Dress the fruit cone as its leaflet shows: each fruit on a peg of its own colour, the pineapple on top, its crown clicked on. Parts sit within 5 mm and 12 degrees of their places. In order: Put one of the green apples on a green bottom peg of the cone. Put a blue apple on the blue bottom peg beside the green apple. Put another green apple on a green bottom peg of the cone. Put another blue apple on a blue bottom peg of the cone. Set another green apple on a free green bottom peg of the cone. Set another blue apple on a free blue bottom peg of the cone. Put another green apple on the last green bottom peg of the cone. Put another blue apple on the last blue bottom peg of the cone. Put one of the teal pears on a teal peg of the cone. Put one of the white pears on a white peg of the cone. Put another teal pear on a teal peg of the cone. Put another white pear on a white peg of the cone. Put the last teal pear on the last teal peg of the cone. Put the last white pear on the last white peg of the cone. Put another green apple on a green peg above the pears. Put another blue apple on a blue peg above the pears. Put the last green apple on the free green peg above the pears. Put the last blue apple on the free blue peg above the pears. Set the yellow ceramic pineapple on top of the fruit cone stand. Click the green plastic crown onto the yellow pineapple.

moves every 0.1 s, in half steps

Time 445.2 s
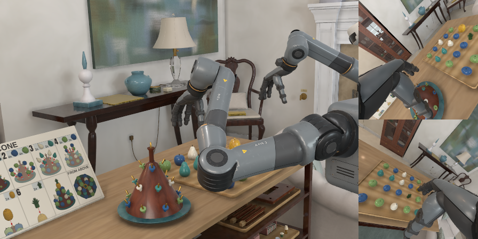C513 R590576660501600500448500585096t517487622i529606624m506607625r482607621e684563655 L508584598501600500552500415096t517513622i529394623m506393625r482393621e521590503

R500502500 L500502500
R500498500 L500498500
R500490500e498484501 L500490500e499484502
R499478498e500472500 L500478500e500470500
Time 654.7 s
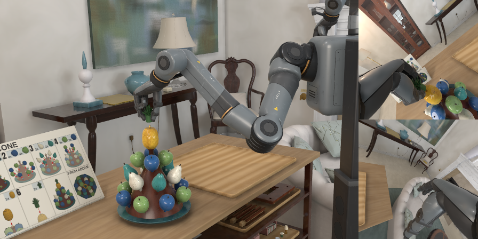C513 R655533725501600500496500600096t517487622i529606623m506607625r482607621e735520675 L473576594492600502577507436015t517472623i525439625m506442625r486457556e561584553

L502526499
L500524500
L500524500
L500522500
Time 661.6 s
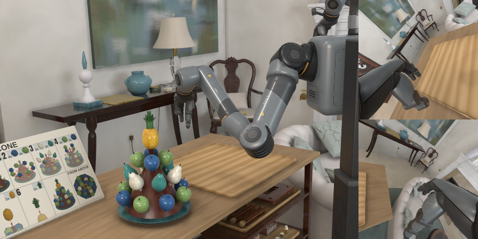C513 R655533725501600500495500600096t517487622i529606623m506607625r482607621e735520675 L504594652496600506516507401061t517492623i527414625m506414625r487460567e557591566

done
